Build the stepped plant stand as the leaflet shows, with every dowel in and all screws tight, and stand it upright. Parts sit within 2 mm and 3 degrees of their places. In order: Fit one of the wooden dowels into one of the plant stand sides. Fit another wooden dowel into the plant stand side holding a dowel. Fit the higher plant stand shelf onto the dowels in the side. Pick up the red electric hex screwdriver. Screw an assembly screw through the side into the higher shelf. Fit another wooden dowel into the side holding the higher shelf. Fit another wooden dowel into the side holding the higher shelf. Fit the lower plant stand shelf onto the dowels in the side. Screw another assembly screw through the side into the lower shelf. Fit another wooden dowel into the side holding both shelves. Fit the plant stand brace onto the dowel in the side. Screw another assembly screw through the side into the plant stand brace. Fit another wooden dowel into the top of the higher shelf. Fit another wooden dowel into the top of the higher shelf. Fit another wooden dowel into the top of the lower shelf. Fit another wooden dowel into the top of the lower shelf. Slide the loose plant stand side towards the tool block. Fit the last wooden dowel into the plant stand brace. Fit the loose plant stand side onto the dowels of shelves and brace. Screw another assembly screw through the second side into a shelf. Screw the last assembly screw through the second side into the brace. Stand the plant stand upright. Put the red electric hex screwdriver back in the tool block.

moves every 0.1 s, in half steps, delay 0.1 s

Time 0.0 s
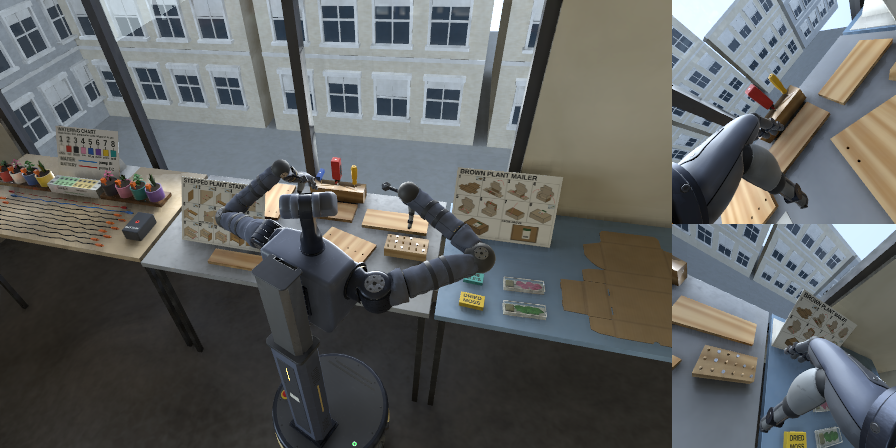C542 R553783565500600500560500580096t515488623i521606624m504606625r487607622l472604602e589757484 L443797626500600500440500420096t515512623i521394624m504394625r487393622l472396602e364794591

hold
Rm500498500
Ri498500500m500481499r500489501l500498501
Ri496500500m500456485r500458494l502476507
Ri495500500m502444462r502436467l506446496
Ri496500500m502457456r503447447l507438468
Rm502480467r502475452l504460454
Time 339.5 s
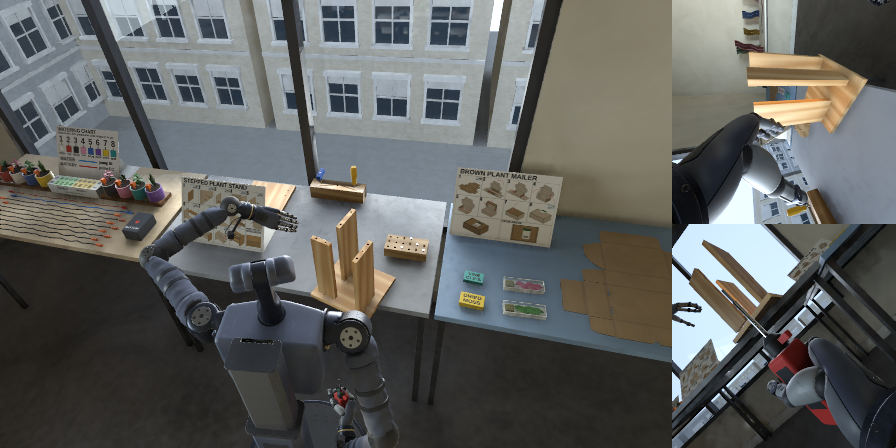C542 R466899461438493578577473558000t524533625i521547613m506533595r492532595l474544604e508843394 L427785572541570558417502556096t515510623i521397625m504396625r487396621l472398603e324765518

B538499487
B524500492
L497496493
hold
hold
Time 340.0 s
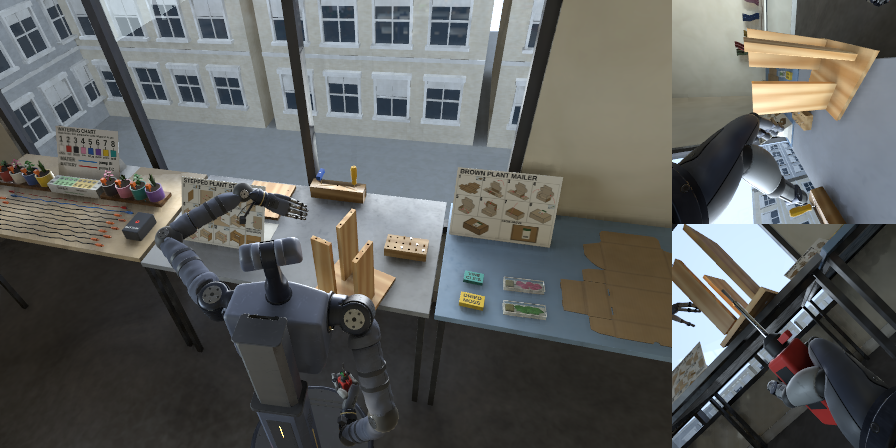C542 R469899471440493580578473556000t524533625i521547613m506533595r492532595l474544604e508843403 L433785583543570557419502559096t515510623i521397625m504396625r487396621l472398603e328765532

hold
hold
R528486500506504489500
R557472499514506478500
R577462500517508470500
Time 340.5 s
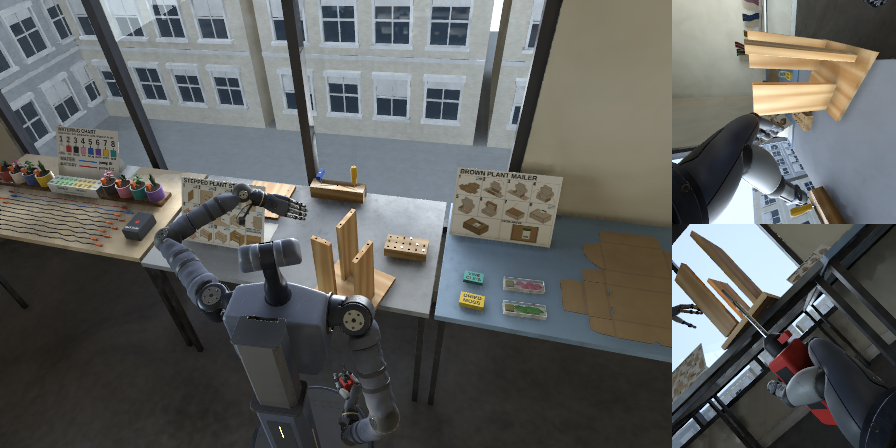C542 R475896470442493581577464552000t524533625i521547613m506533595r492532595l474544604e512842402 L432785583543570557419502558096t515510623i521397625m504396625r487396621l472398603e328765532

R584454507517510468500
R585448515517512468500
R583442523517514468500
R583438529515514466500
R582436533513514466500
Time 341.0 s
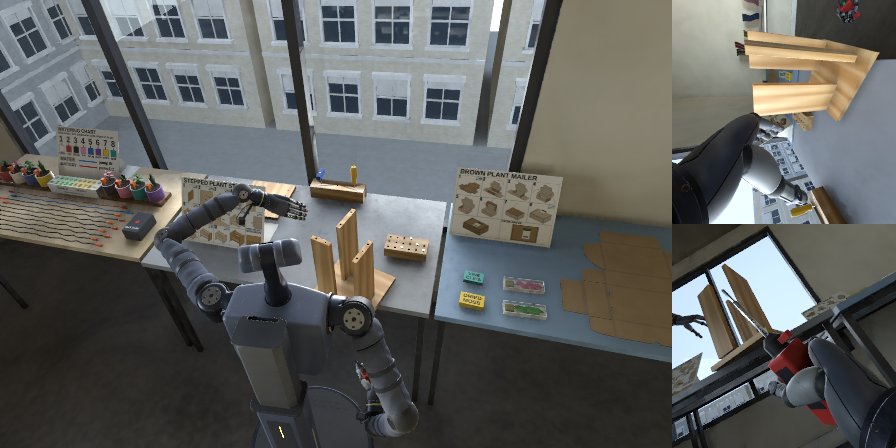C542 R498882475450497586566435536000t524533625i521547613m506533595r492532595l474544604e526833399 L433785583543570557419502558096t515510623i521397625m504396625r487396621l472398603e328765532

R581434539511516467500
R578432544509516469500
R574430548507516469500
R569430551505518468500
R566428555505518468500
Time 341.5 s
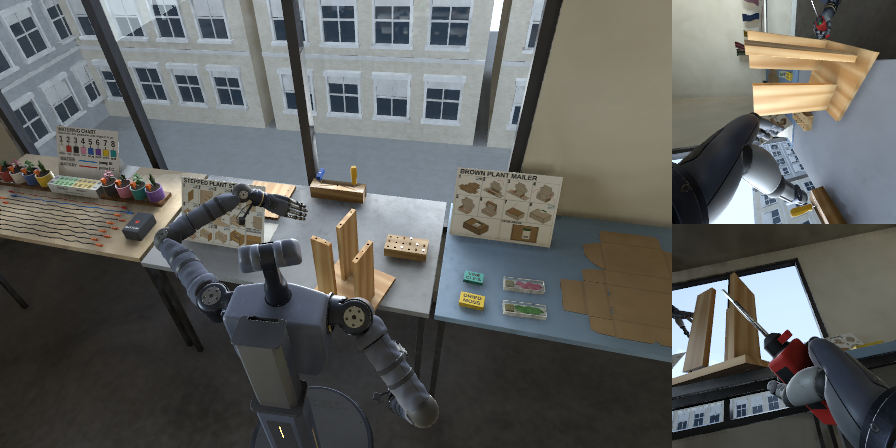C542 R519865488463503593547415522000t524533625i521547613m506533595r492532595l474544604e539821398 L433785583543570557419502558096t515510623i521397625m504396625r487396621l472398603e328765532

R564428556503516470500
R562430560501516470500
R559430562501518470500e535462509
R557428563499518469500
R555428565497518469500
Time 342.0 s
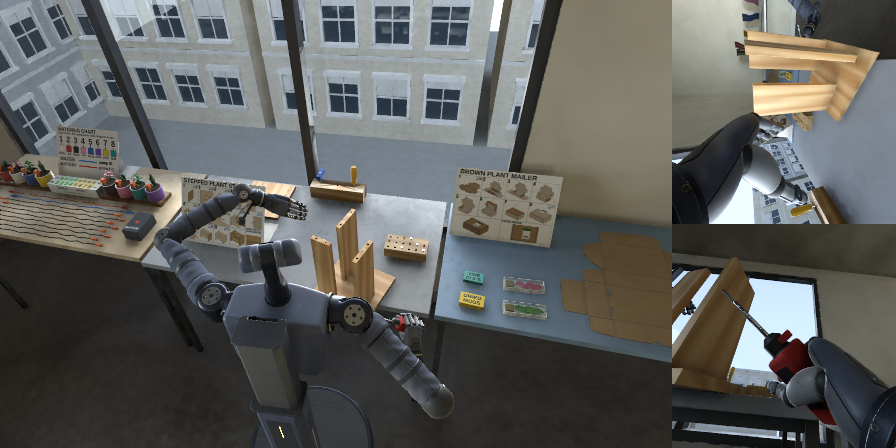C542 R536846505479510597524404515000t524533625i521547613m506533595r492532595l474544604e549810400 L433785583543570557419502558096t515510623i521397625m504396625r487396621l472398603e328765532

R552428569497520469500
R550428570495520469500
R548430572493520469500e494510501
R545430574493520467500e478538499
R543432573491520466500e486542510
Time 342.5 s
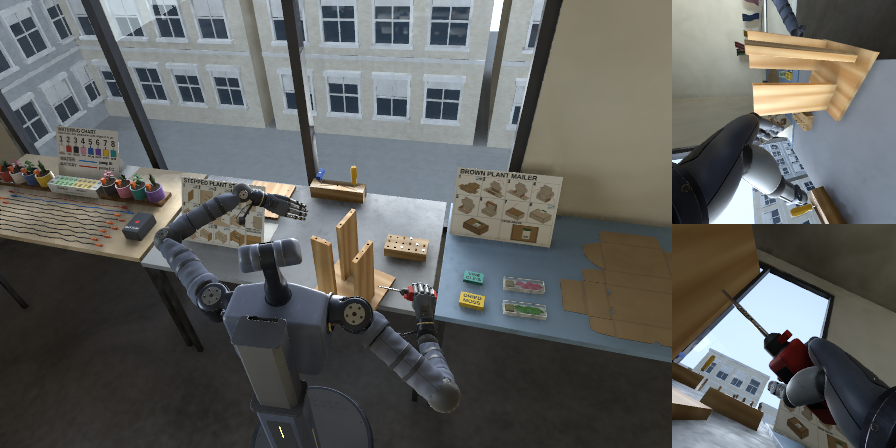C542 R549829522498517598500402517000t524533625i521547613m506533595r492532595l474544604e551808402 L433785583543570557419502558096t515510623i521397625m504396625r487396621l472398603e328765532

R541434573489520468500e504532527
R537436574489518468500e512528538
R533440574487518468500e513534548
R529444573487518468500e512540556
R524446570485518467500
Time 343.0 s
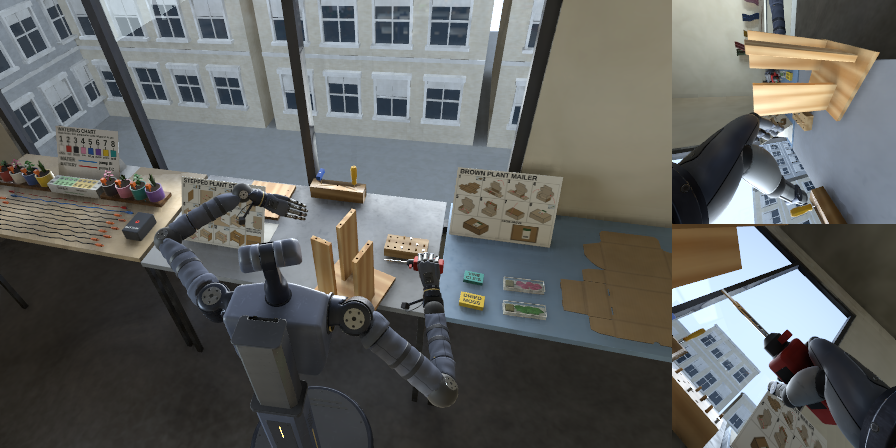C542 R560811545523524594472409530000t524533625i521547613m506533595r492532595l474544604e553819413 L433785583543570557419502558096t515510623i521397625m504396625r487396621l472398603e328765532

R522450568485516467500
R518456568485516467500
R514462565483516467500
R509466562483514467500
R505468559481512469500
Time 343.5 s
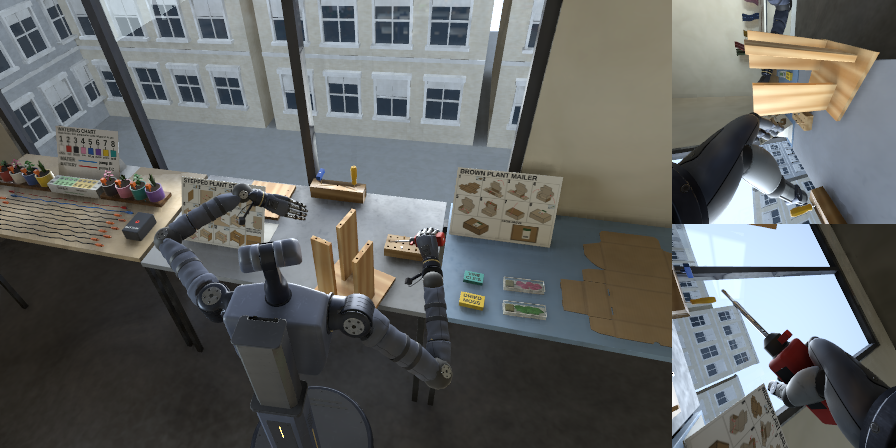C542 R565801561542527587453425546000t524533625i521547613m506533595r492532595l474544604e553830430 L433785583543570557419502558096t515510623i521397625m504396625r487396621l472398603e328765532

R503472559481510469500
R500476555481510467500
R496482552481510467500e514488569
R492486549481508469500e512486567
R487490547481506469500e518476557
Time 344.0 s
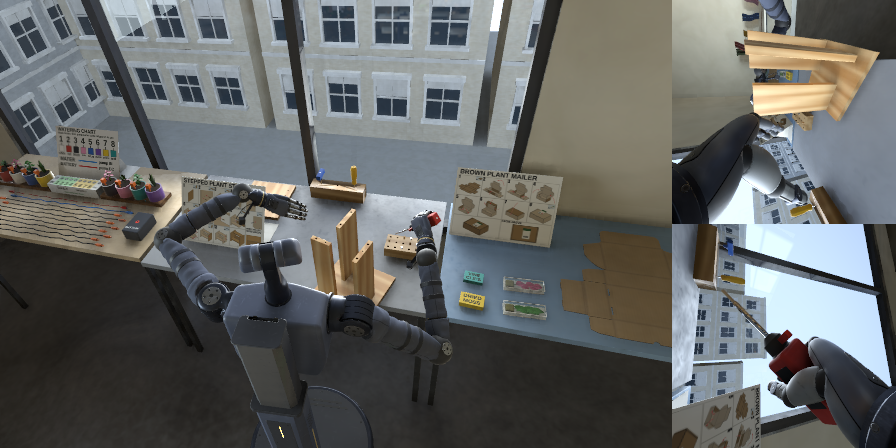C542 R565794577559525577437454563000t524533625i521547613m506533595r492532595l474544604e558829454 L433785583543570557419502558096t515510623i521397625m504396625r487396621l472398603e328765532

R485496542481506467500
R484500540481504467500
R480504535479502468500
R477506533479502468500
R473510528479500466500
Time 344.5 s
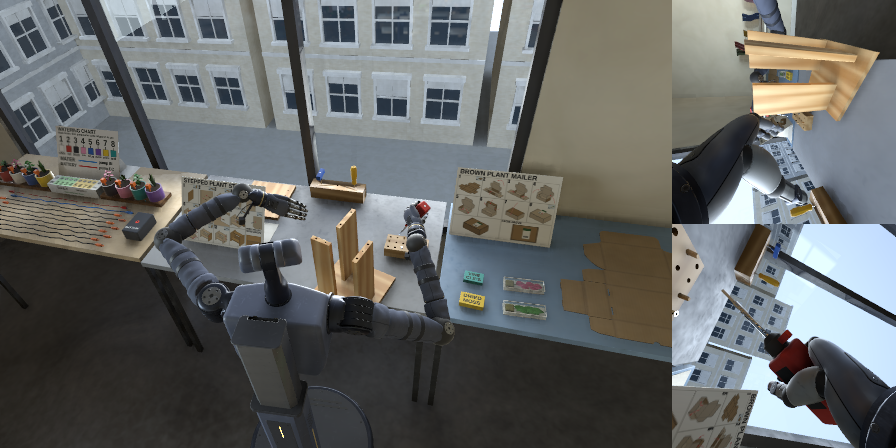C542 R561794587569517570431488571000t524533625i521547613m506533595r492532595l474544604e561822467 L433785583543570557419502558096t515510623i521397625m504396625r487396621l472398603e328765532

R470516524479498468500
R469520519481498469500
R467522517481496469500
R470522514482496473500
R476518511485496479500
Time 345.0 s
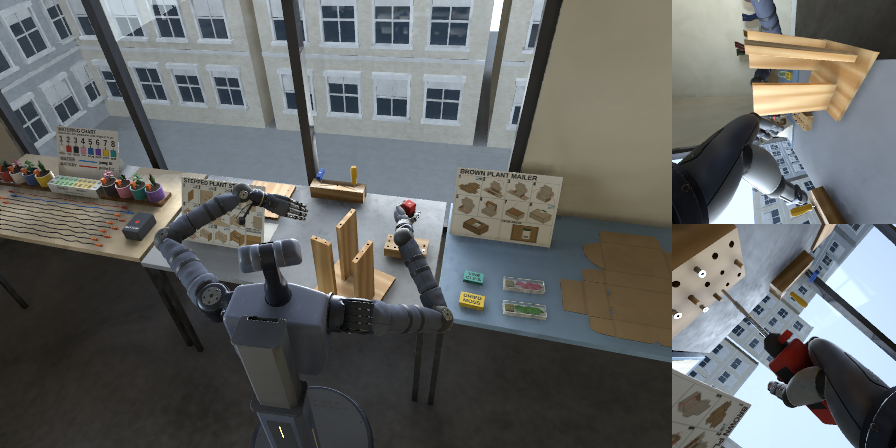C542 R553800592572508569431522569000t524533625i521547613m506533595r492532595l474544604e561818475 L433785583543570557419502558096t515510623i521397625m504396625r487396621l472398603e328765532

R485508504492498489500
hold
R498498498
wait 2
R500498500
hold
R500496500500500502500
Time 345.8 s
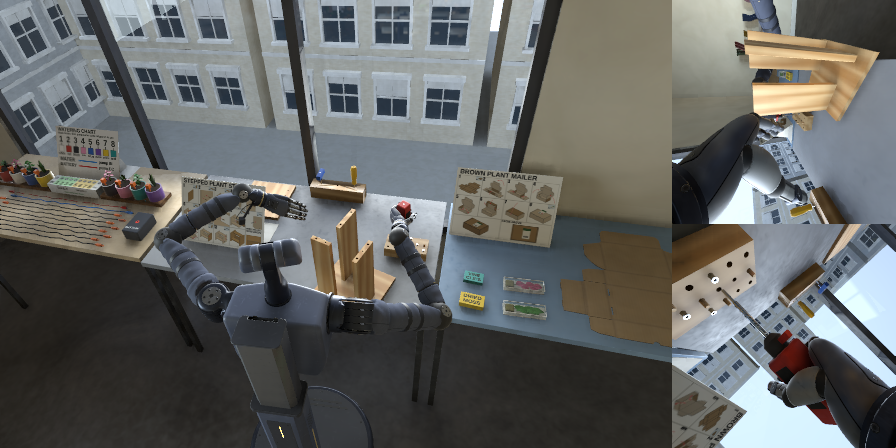C542 R551801593572507569432528568000t524533625i521547613m506533595r492532595l474544604e561818476 L433785583543570557419502558096t515510623i521397625m504396625r487396621l472398603e328765532

hold
R498496498
hold
hold
R496510499
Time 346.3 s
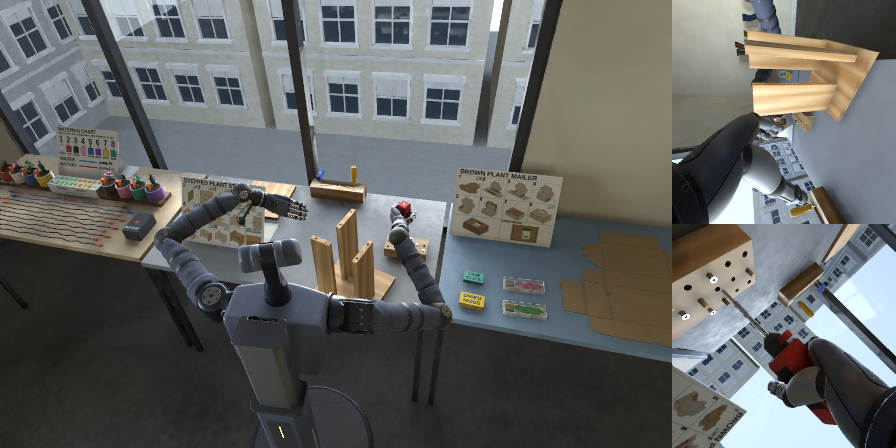C542 R551801593572507570432527568000t524533625i521547613m506533595r492532595l474544604e561818476 L433785583543570557419502558096t515510623i521397625m504396625r487396621l472398603e328765532

R494522499498500500500
R496522499
R498514498
R498510498
R498512498
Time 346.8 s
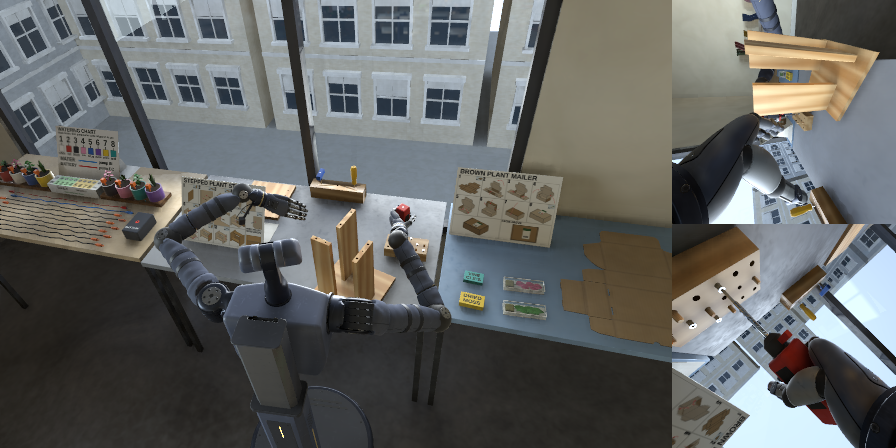C542 R550805593572507570432528568000t524533625i521547613m506533595r492532595l474544604e560820475 L433785583543570557419502558096t515510623i521397625m504396625r487396621l472398603e328765532

R500512500
hold
R502506502
R502502500
R500496500
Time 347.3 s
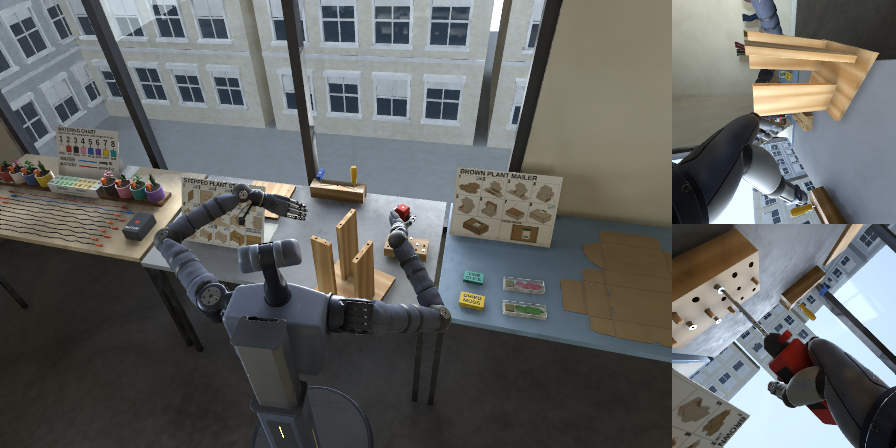C542 R550805593571508570431527567000t524533625i521547613m506533595r492532595l474544604e560820475 L433785583543570557419502558096t515510623i521397625m504396625r487396621l472398603e328765532

R500490500
R500484500
R500480498
R498474498
R498466500
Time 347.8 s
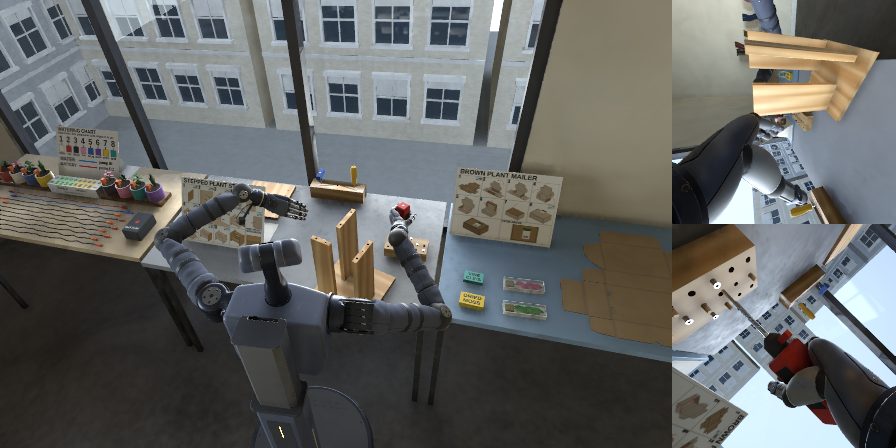C542 R550801593572507570432528567000t524533625i521547613m506533595r492532595l474544604e560818476 L433785583543570557419502558096t515510623i521397625m504396625r487396621l472398603e328765532

R500462500
R500462500
R500458498
R498458498
R500472498
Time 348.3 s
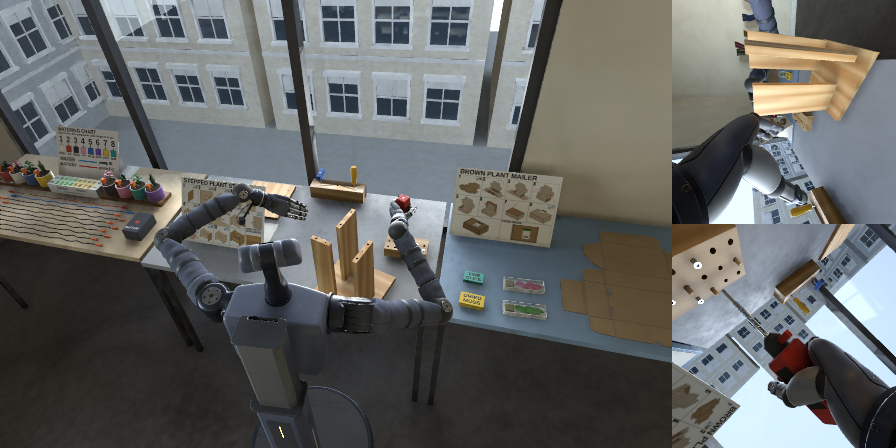C542 R550791593572507569432528568000t524533625i521547613m506533595r492532595l474544604e561814480 L433785583543570557419502558096t515510623i521397625m504396625r487396621l472398603e328765532

hold
R500498500
hold
hold
R498522500
R498546500
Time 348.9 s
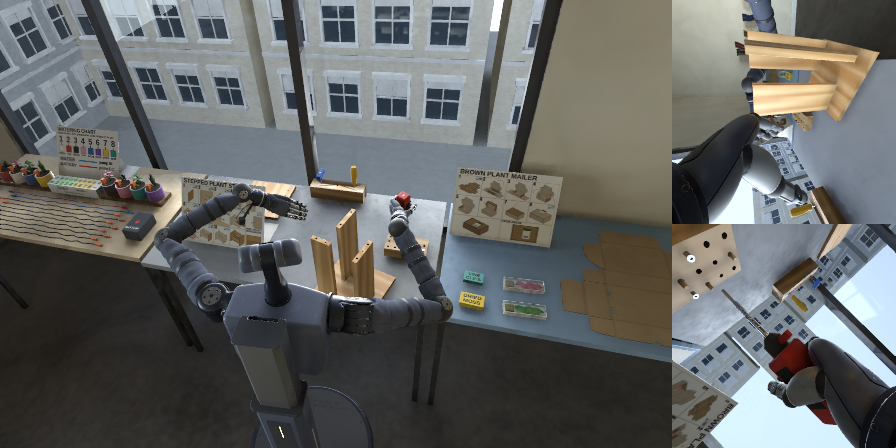C542 R550791593572507569432528568000t524533625i521547613m506533595r492532595l474544604e561814480 L433785583543570557419502558096t515510623i521397625m504396625r487396621l472398603e328765532

R500554498e493528481
R500546498
R498528498
hold
hold
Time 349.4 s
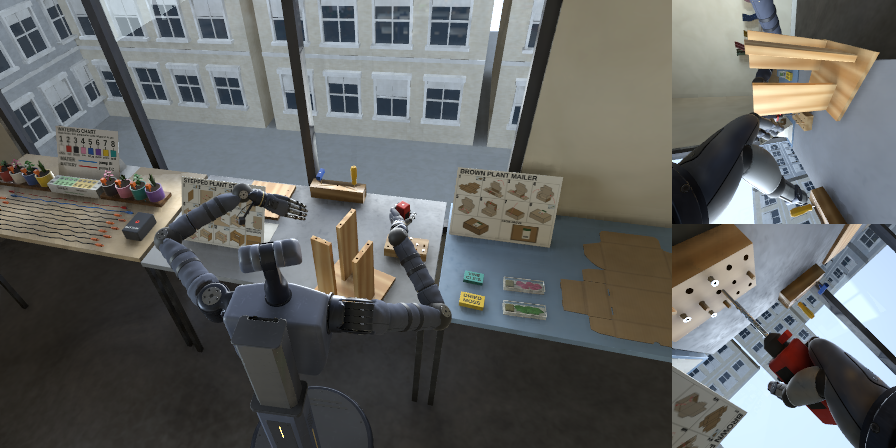C542 R550802593572507570432528568000t524533625i521547613m506533595r492532595l474544604e560819476 L433785583543570557419502558096t515510623i521397625m504396625r487396621l472398603e328765532

hold
R500498500
hold
R500500500
R500508498
R500516498
R502516498
R500514500
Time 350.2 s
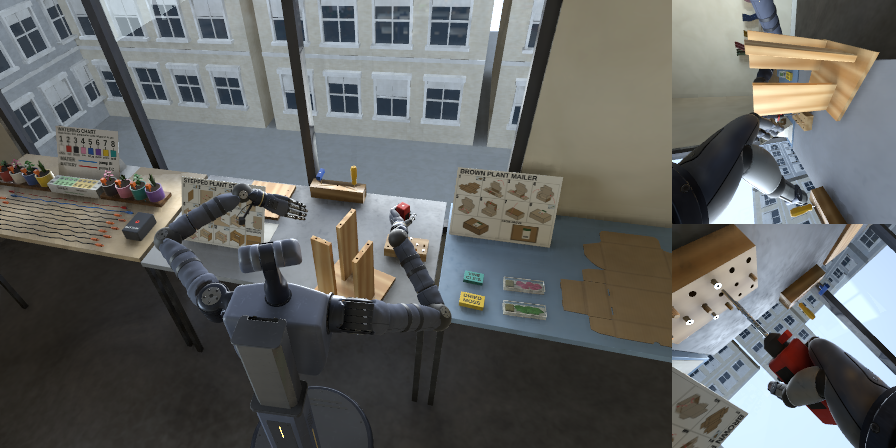C542 R551804593572507569432528568000t524533625i521547613m506533595r492532595l474544604e560820475 L433785583543570557419502558096t515510623i521397625m504396625r487396621l472398603e328765532

R498510500
R498512498
hold
hold
R502506502
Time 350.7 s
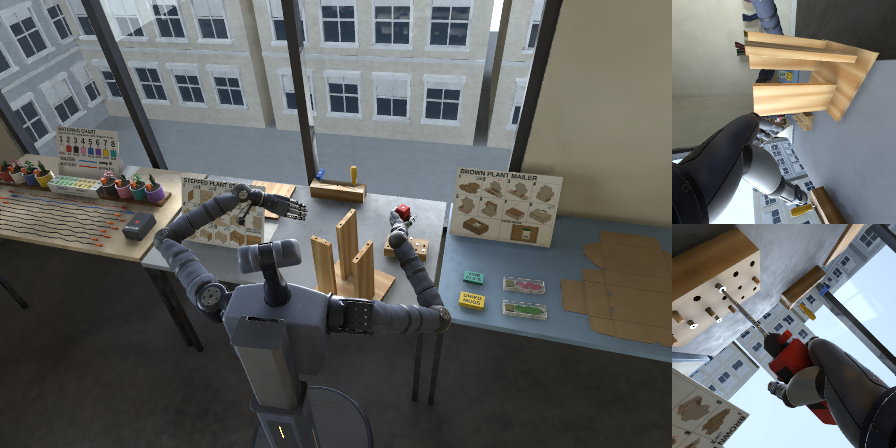C542 R550805592571507570431527568000t524533625i521547613m506533595r492532595l474544604e560820475 L432784582543570557419502559096t515510623i521397625m504396625r487396621l472398603e328765532

R500496502
R500490500
R498484498
R500480498
R500480500
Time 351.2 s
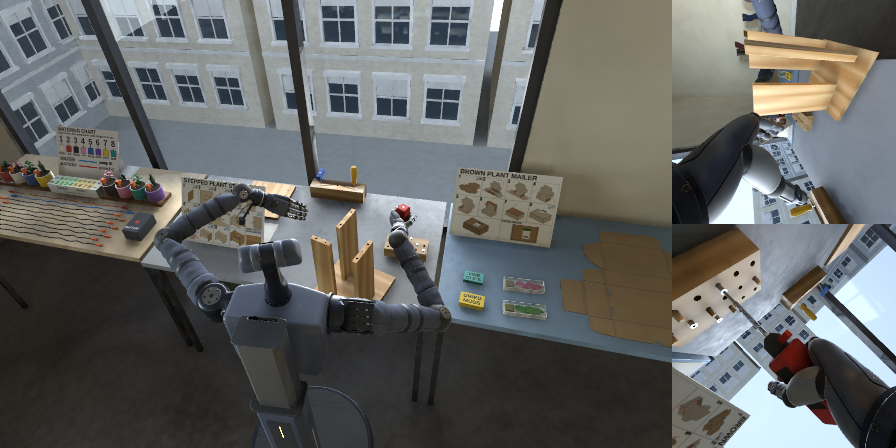C542 R551804593572508569432528567000t524533625i521547613m506533595r492532595l474544604e560819476 L433785583543570557419502558096t515510623i521397625m504396625r487396621l472398603e328765532

R500474500
R498468498
R498462498
R498460500
R500458500
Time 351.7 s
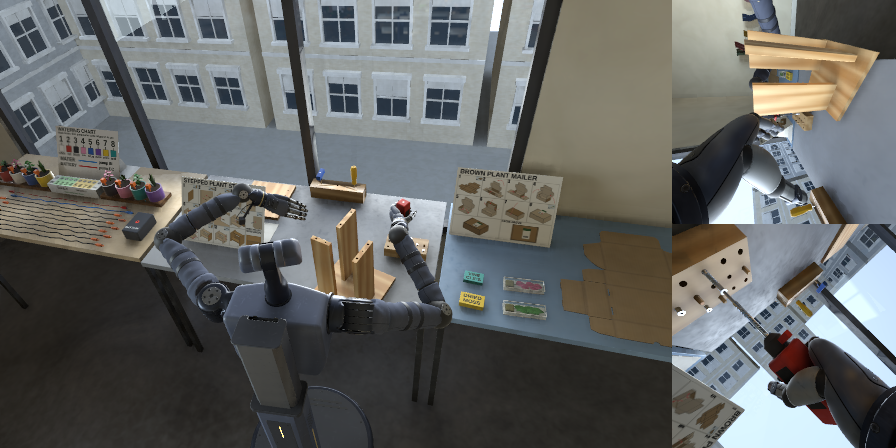C542 R551796593572507569432528568000t524533625i521547613m506533595r492532595l474544604e561816478 L433785583543570557419502558096t515510623i521397625m504396625r487396621l472398603e328765532

R500460500
R500474498
R500488498
hold
hold
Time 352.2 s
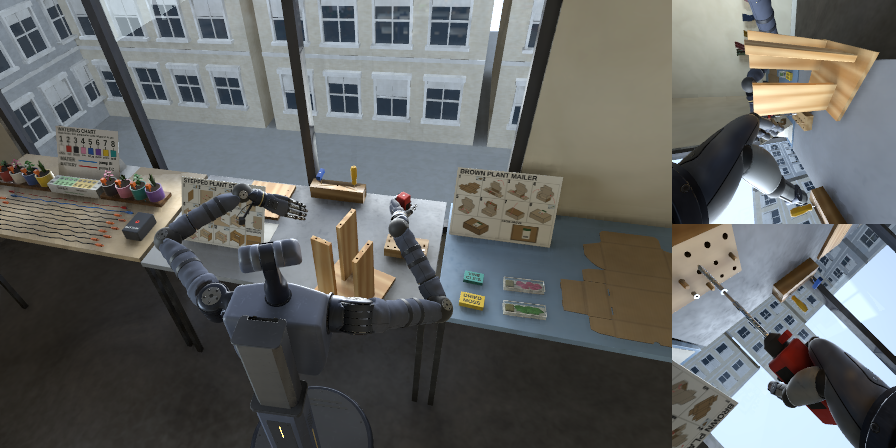C542 R551790593572507569432528567000t524533625i521547613m506533595r492532595l474544604e562813480 L433785583543570557419502558096t515510623i521397625m504396625r487396621l472398603e328765532

hold
R514488488489494517500 L516490474491500505500t500502500i500498500m500498500r500498500l500499499
R531476472481488533500e525460480 L534478449480498511500
R548460453472484550500e528452476 L544466436476498514500
R554458437464482563500e525448482 L546460434475498516500
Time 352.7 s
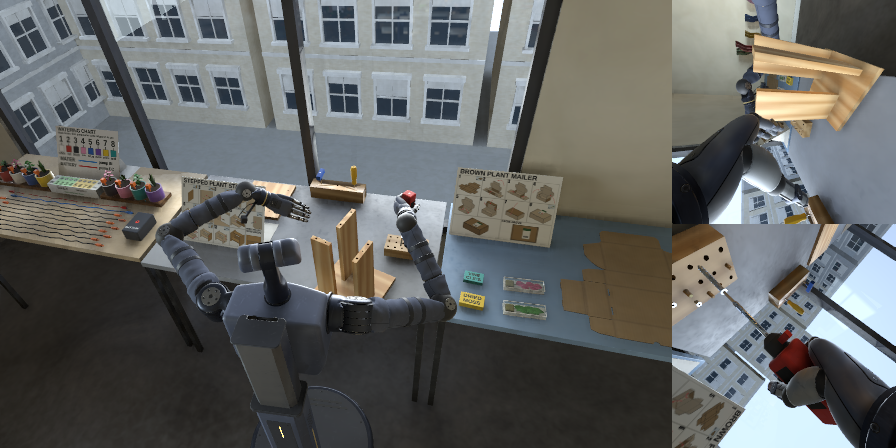C542 R556787588562531572422520559000t524533625i521547613m506533595r492532595l474544604e566807477 L438781574538579549418503557096t515512623i521396625m504395625r487394621l473400604e333759534

R547454416456484578500 L545456434475498516500
R539460393446488591500 L544448434473498516500
R524480370443496596500 L543444434473498518500
R508510356443502594500 L545446434473500518500
R496530366451506580500 L537456443478500515500
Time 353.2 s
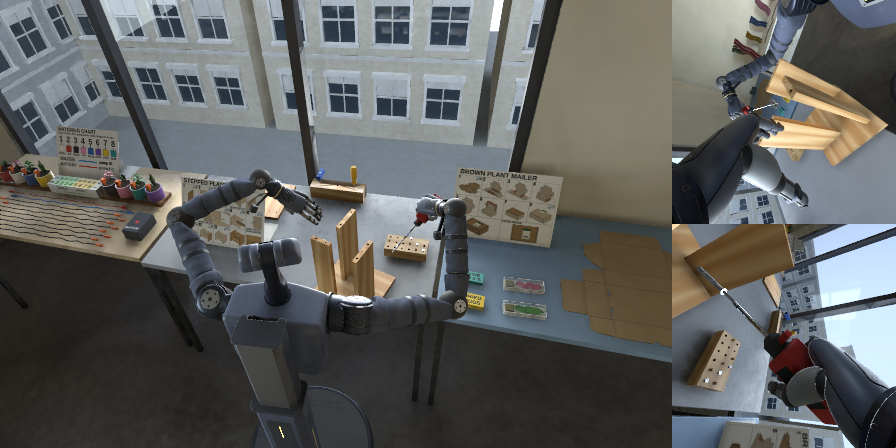C542 R563784557506589546418478553000t524533625i521547613m506533595r492532595l474544604e571797467 L450768556523593528417504555096t515512623i521397625m504394625r487394621l473400604e348744537

R486536395465508559500 L527472458484498512500
R476538419471508544500 L517484468489498508500
R473540427474508538500 L514488474489500506500
R477542426476508539500 L514486474489500506500
R473556415475508545500 L520488465488500510500
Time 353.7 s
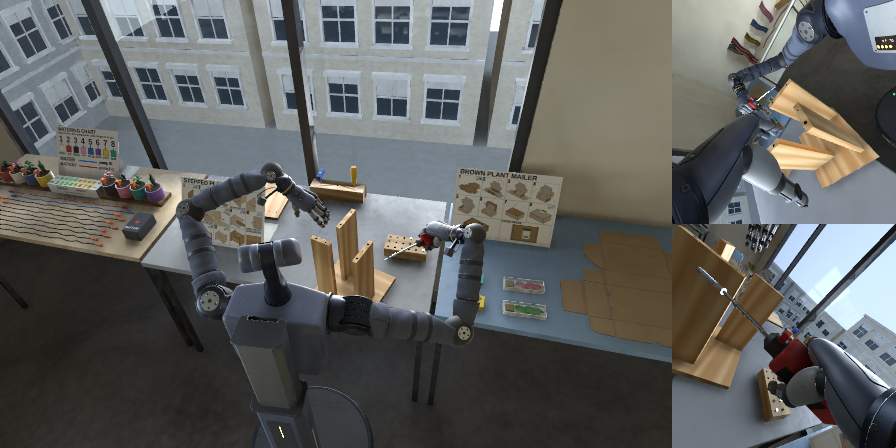C542 R556794533467591524437460566000t524533625i521547613m506533595r492532595l474544604e569808449 L455763546515598516416503554096t515512623i521397625m504394625r487394621l473400604e356738538

R454586390469514556500 L528496452486500512500
R437614369465518568500 L531504442483498516500
R423634367465520571500 L529514442483498516500
R412648373469520572500 L524522447484500512500
R409646393473518569500e311576386 L516520464489500508500
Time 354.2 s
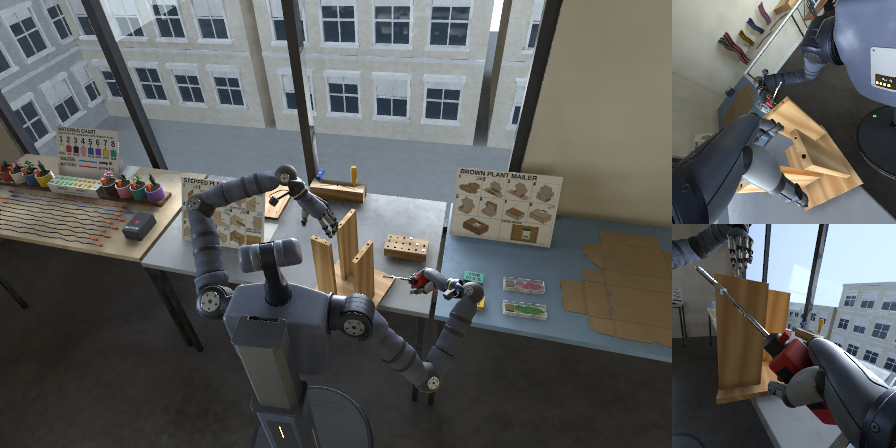C542 R540820504426567513472453584000t524533625i521547613m506533595r492532595l474544604e546838432 L463764533503600504415500553096t515512623i521397625m504394625r487394621l473400604e365734538

R414634416479516559500e335532400 L504510484
R425618438483514548500e370504422
R436604454488512541500e411482432
R443596465490510537500e449470438 L500500502
R446596469493510535500e472466445
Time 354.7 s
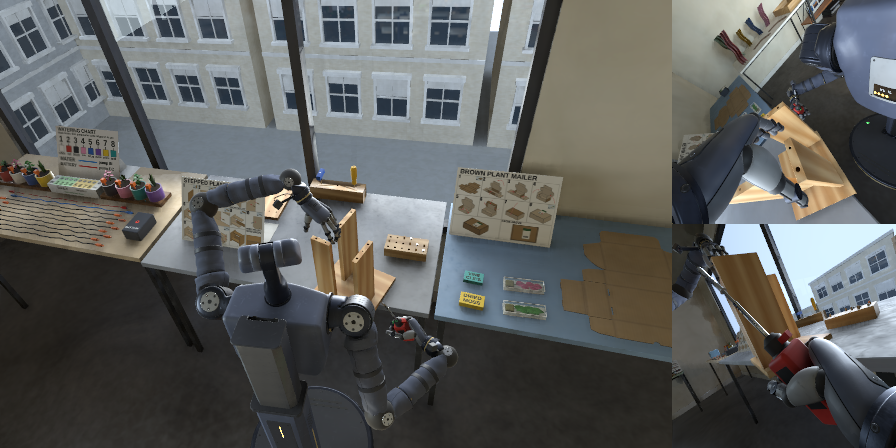C542 R519851485405526518506461592000t524533625i521547613m506533595r492532595l474544604e506847407 L464766529500600500415500553096t515512623i521397625m504394625r487394621l473400604e368734538

R445598473493510533500e488474462
R447598478495510532500e493486481
R452590485495510530500e485504504
R459576490496508524500
R473548494498504514500
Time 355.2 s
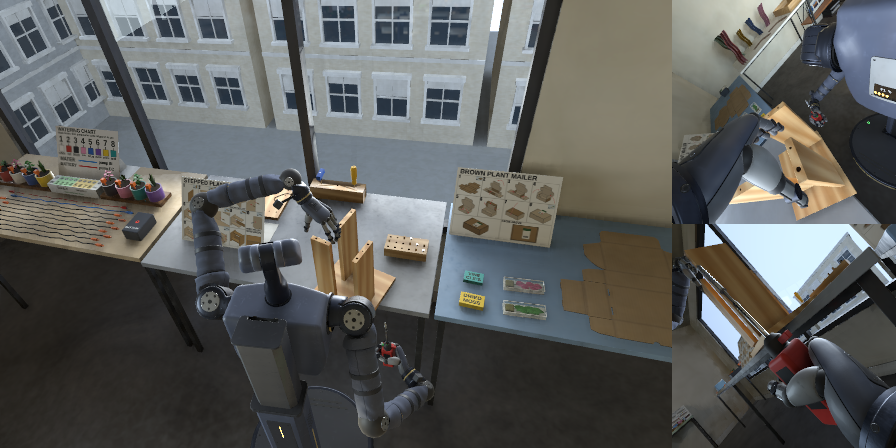C542 R505877480404494527527471592000t524533625i521547613m506533595r492532595l474544604e499844401 L464766530500600500415500553096t515512623i521397625m504394625r487394621l473400604e368734538

R488520496
R498502500498500500500
hold
R500498500
R500498500501500496500 L500510500
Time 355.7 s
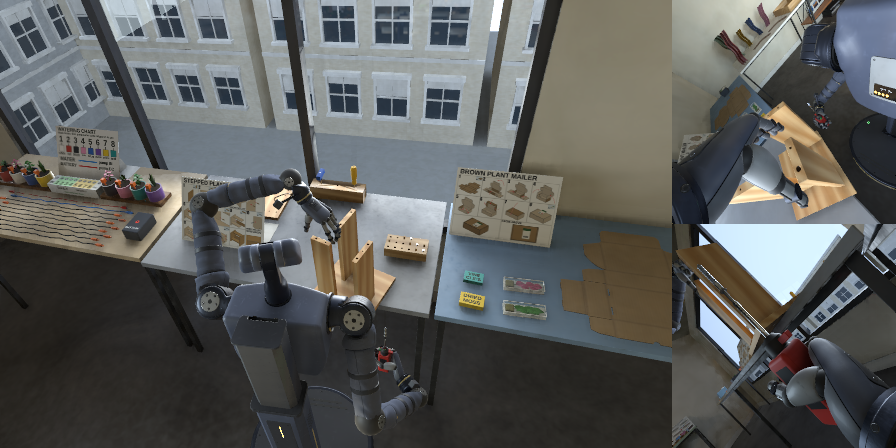C542 R503879480404491527529473592000t524533625i521547613m506533595r492532595l474544604e498845403 L464766530500600500415500553096t515512623i521397625m504394625r487394621l473400604e368734538

L502528500
L502542500
L500546500
L498544500
L498542500
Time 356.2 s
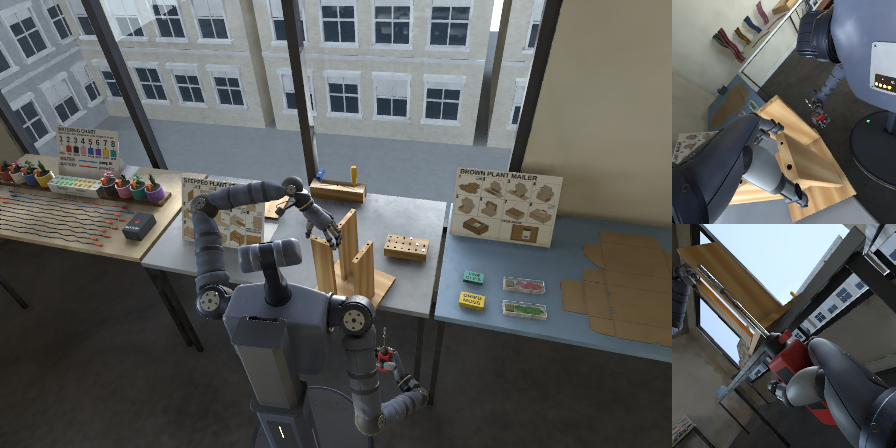C542 R503879480404492527528472592000t524533625i521547613m506533595r492532595l474544604e498845402 L464776530500600500415500553096t515512623i521397625m504394625r487394621l473400604e367737540

L500528498
L500514500
hold
L498502500t500498501
Lt500499500r500501500l499499500
Lm500505500r500505500l499505503
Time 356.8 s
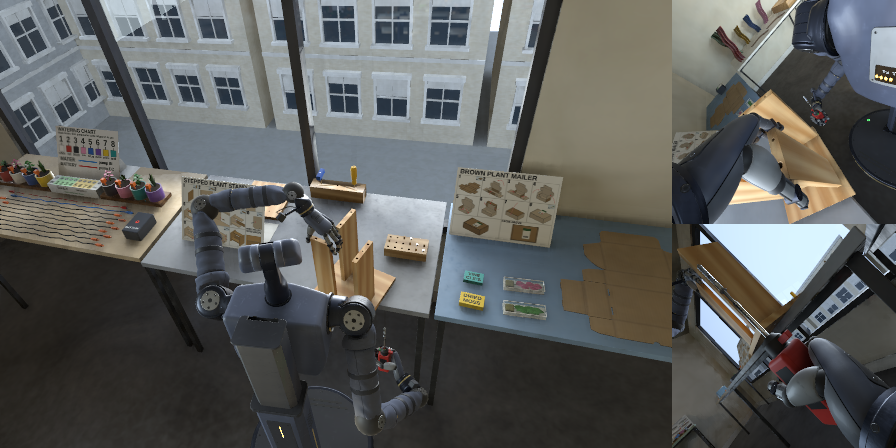C542 R503879480404492527528472592000t524533625i521547613m506533595r492532595l474544604e498845402 L464780530500600500415500553096t515514622i521395624m504394625r487394621l473400604e367739541

hold
Lr500505500l500503501
Lm500505500r500505500l500502501
Lm500505500r500505500l500503501
Lr500505500l500511503
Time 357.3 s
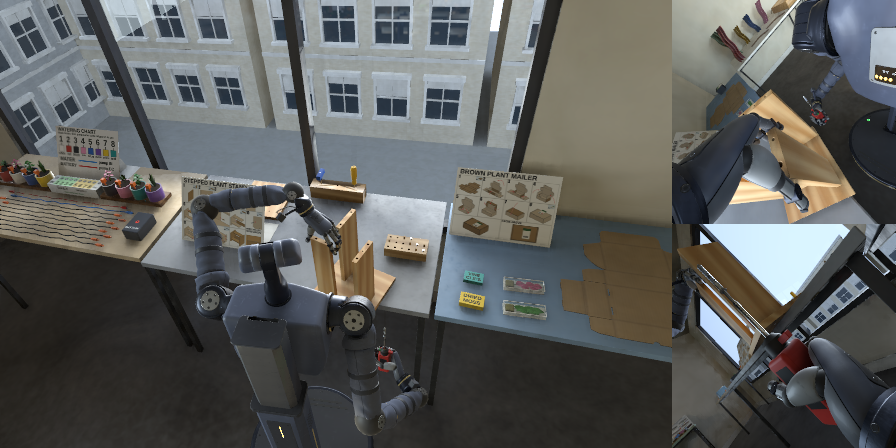C542 R503879480404492527528472592000t524533625i521547613m506533595r492532595l474544604e498845403 L464780530500600500415500553096t515515622i521394624m504401625r487402621l472404607e367739541

Lm500505500r500505500l500502501
Lm500505500r500506500l500506501
Lm500505500r500505500l500506500
Lm500505500r500505500l501507501
Lm500505500r500505500l500505500
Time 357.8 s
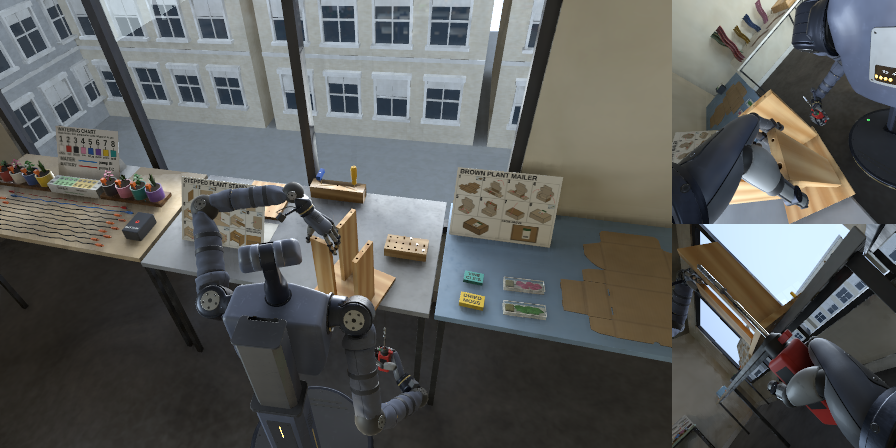C542 R503879480404492527528472592000t524533625i521547613m506533595r492532595l474544604e498845402 L464780530500600500415500553095t515512623i521396625m504409625r487410621l472417609e367739541

Lm500505500r500505500l500505500
Lm500505500r500505500l500504500
Lt500494502i500501500m501500500r500496500l500500501
Lt500468504i500513503m500505499l500487499
Lt500462503i500516504m500507499
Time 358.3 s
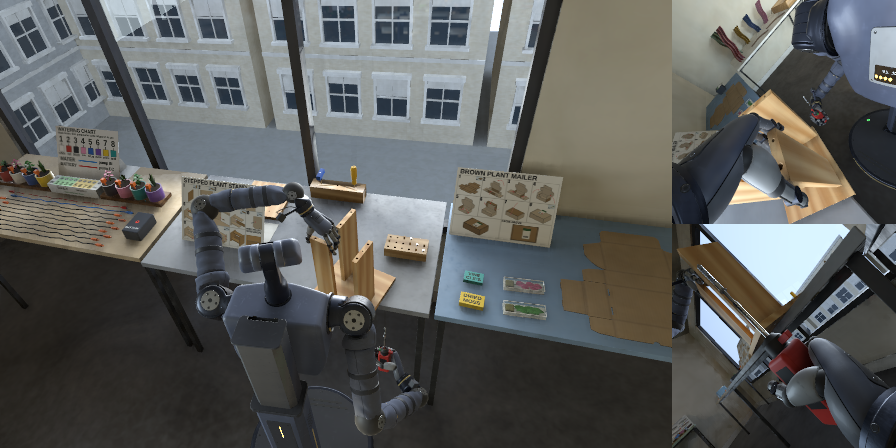C542 R503879480404492527528472592000t524533625i521547613m506533595r492532595l474544604e498845402 L464780530500600500415500553089t515509624i521398625m504413625r487411621l472417610e367739541

Lt501464502i499516503m500508499
Li499519504m500506500
Li498523504
Lt503474500
Lt503472500i498525504
L500506500t503471499
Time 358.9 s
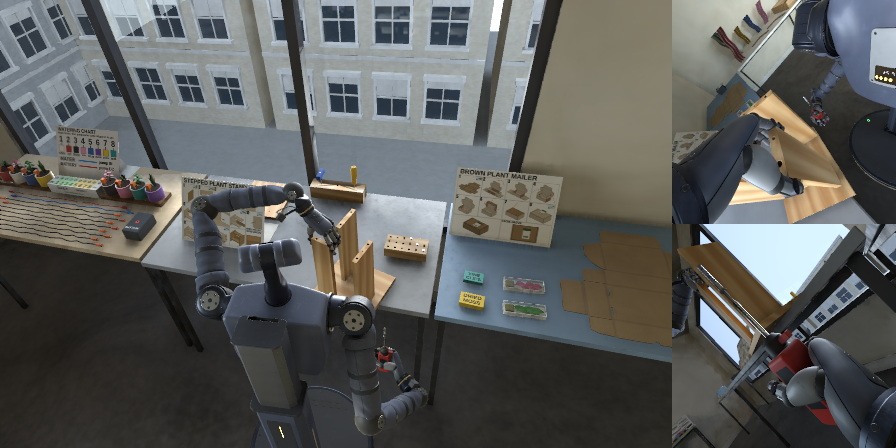C542 R503879479404492527528472592000t524533625i521547613m506533595r492532595l474544604e498845402 L464780529500600500415500553073t514498625i521398625m504422625r487410621l472408608e367739541

L498512502t503469499i499524503
L498518500
L500520500t504467498i499523503m501502499
R500500500 L500522500t504466498
L500524500t504465498i499522503
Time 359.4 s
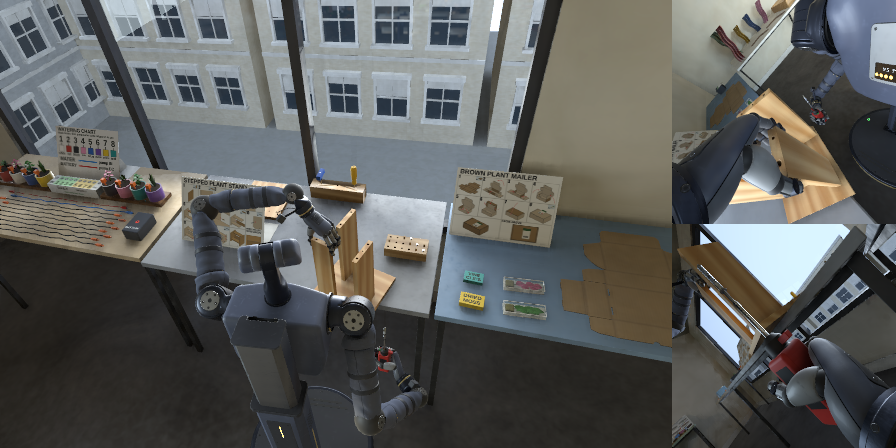C542 R503879479404492527528472592000t524533625i521547613m506533595r492532595l474544604e498845403 L464782529500600501415500553070t514497625i521401626m504423624r487410621l472408608e367739541

L500526500t504464497i499524503m500501500
L500526502t503460496i499521503m500502500
L502526502t503459495i499522503
L502528500t503458495i499523503m500502499
L502528500t503457495i499524503
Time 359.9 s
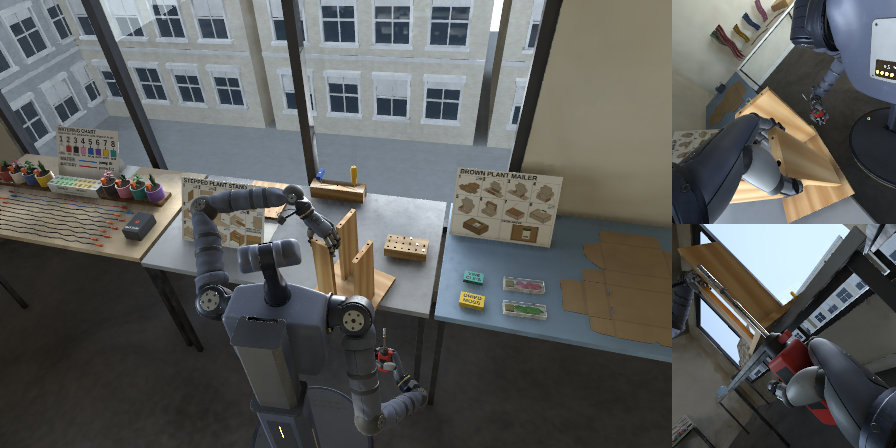C542 R503879479404492527528472592000t524533625i521547613m506533595r492532595l474544604e498845403 L464783530500600501415500553069t514496625i521400626m504424624r487410621l472408608e367739541

L500528500498502500500t504456494m500502499
Lt504455494i499524503
L502530502t504454493i499525503
Lt505453493i498526503m501502500
Lt505451492
hold
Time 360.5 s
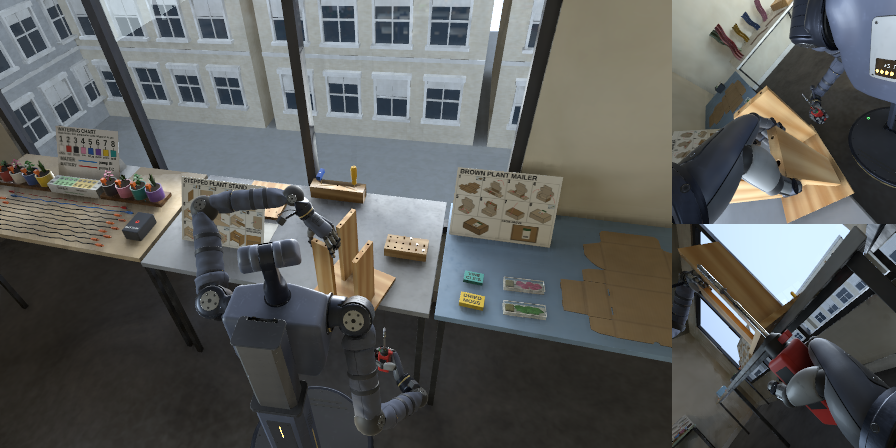C542 R503879479404492527528472592000t524533625i521547613m506533595r492532595l474544604e498845403 L464783530500600501415499553068t513496625i522401626m504425623r487410621l472408608e367740542

Lt505449491i499528503m500502500
hold
Lt505447490i498530503
L502532500t506446489m500502499
L502534500
L502536502498500500500t506444488i498532503
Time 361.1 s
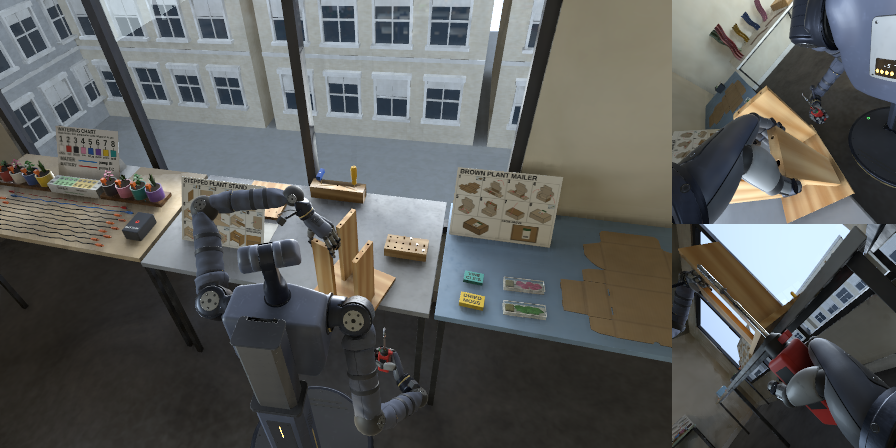C542 R503879479404492527528472592000t524533625i521547613m506533595r492532595l474544604e498845403 L464783529500600501415499553067t512495625i522400626m504427623r487410621l472408608e367740542

L502536502498498500500
L502536502498498500500
L502536502498498500500
L501538504498496500500
L503540505498496500500
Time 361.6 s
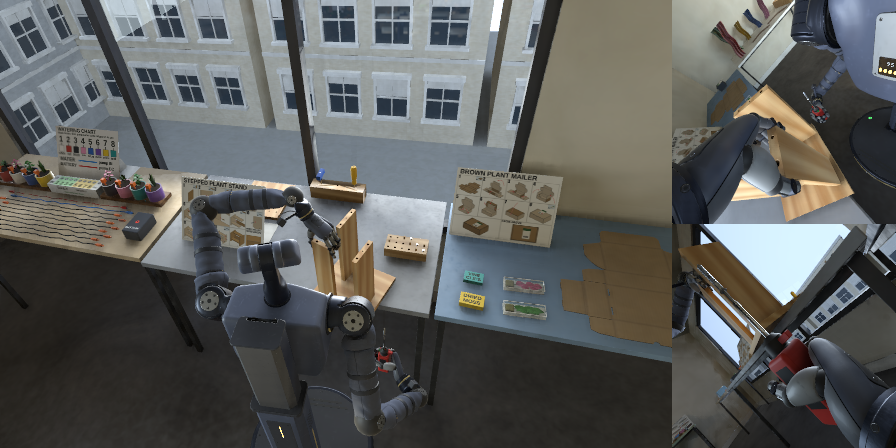C542 R503879479404492527528472592000t524533625i521547613m506533595r492532595l474544604e498845403 L464784529500600501413499550067t511495625i522399626m504428623r487410621l472408608e366739541

L502540502498496500500
L501538504
L503540505498498502500
hold
hold
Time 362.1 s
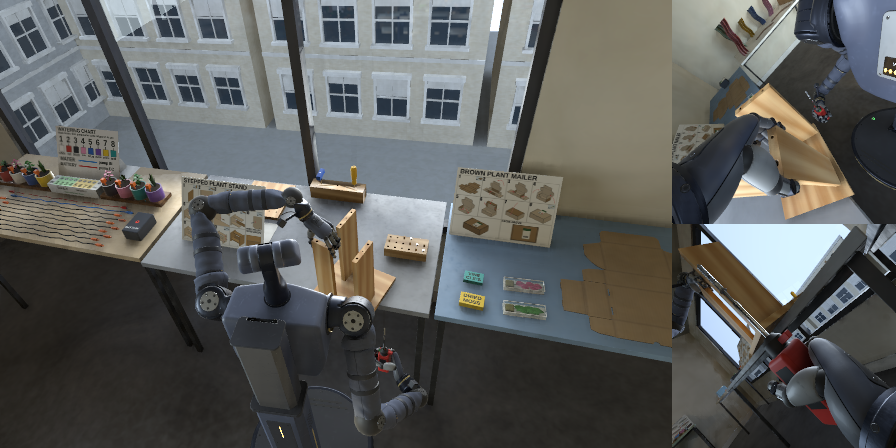C542 R503879479404492527528472592000t524533625i521547613m506533595r492532595l474544604e498845403 L464784529501600501412500548066t509495625i523399626m504428623r487410621l472408608e366739541

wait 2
L501530504
L501522504
L504514503
L504508503
L502506502498498500500
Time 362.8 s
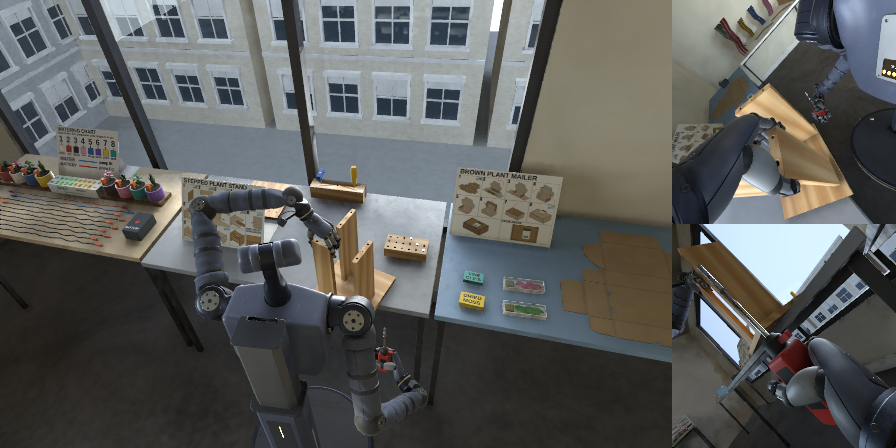C542 R503879479404492527528472592000t524533625i521547613m506533595r492532595l474544604e498845402 L464784530500600500412500548066t510495625i523399625m504428623r487410621l472408608e366739541

L502506502498496500500
L504506503500494500500
L504506501500494500500
hold
hold
